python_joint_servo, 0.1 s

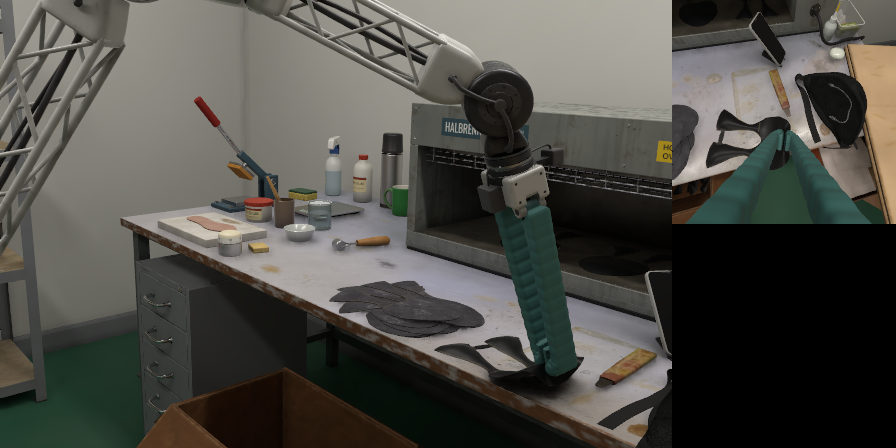R joints 40 28 88 9 46 -25, 841 -600 817, 31 -11 -94, -34 -94 0, 2. Torso joints 163. Camera -41 -1130 1244, 62 75 -23, 77 -64 2
arm.servo_j([0.702, 0.489, 1.534, 0.159, 0.808, -0.443])
arm.gripper.move(0.002)
torso.move(0.163)

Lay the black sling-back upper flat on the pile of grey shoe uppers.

arm.servo_j([0.686, 0.463, 1.488, 0.146, 0.878, -0.409])
arm.gripper.move(0.000)
